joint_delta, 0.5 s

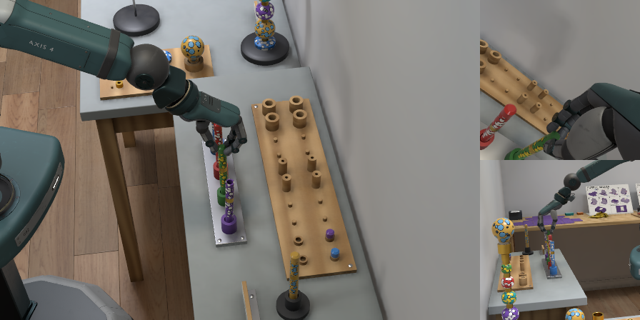R joints -16 -3 120 26 0, 503 142 154, 0 0 -100, 96 28 0, 8, tips 15 36 124, 24 58 125, 7 58 125. Torso joints 491. Base. Camera 835 -831 1210, -20 65 -73, 96 27 -2

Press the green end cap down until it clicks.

R500496491513500492t501510497i499495498m500496498 B500500500
